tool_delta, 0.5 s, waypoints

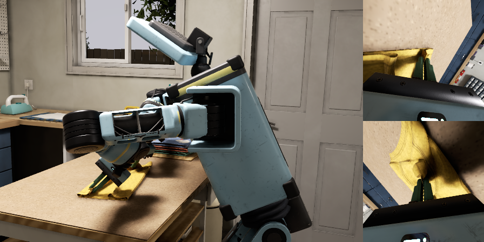R -190 410 1487, -38 88 29, 70 48 -53, 4. L -284 421 1214, -68 72 9, -72 -69 10, 4. Base. Camera 1291, 0 15 99, 100 -3 0

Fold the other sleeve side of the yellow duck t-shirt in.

R500505509502503504502 L500497502497500500502 B500500500
